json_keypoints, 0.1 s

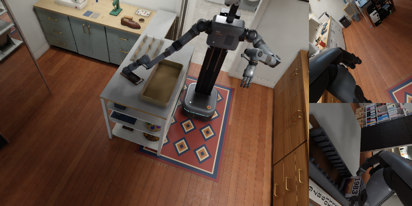R 476 -792 64, -22 -55 -80, 86 -50 11, 29, tips 16 15 124, 26 77 125, 6 44 70, -13 40 63. L 570 207 380, 0 0 -100, -100 0 0, 96, tips 17 13 122, 29 -106 123, 6 -107 125, -18 -107 121. Base. Camera 1910 -187 1583, -59 -13 -79, -29 96 6
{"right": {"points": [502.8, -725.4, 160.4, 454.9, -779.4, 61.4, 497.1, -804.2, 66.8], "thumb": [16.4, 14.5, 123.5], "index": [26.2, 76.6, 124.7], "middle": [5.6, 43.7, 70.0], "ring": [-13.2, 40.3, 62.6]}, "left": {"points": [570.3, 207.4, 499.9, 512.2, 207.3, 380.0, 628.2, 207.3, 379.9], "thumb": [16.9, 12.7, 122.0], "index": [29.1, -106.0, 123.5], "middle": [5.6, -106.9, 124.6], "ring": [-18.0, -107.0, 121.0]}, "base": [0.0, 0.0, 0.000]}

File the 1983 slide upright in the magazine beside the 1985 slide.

{"right": {"points": [502.7, -725.4, 159.9, 454.2, -779.0, 60.9, 497.6, -804.5, 66.3], "thumb": [16.2, 13.0, 123.5], "index": [26.3, 77.9, 124.8], "middle": [5.6, 43.7, 69.9], "ring": [-13.1, 40.3, 62.5]}, "left": {"points": [570.7, 207.4, 499.8, 512.4, 207.3, 379.9, 628.4, 207.3, 379.7]}}
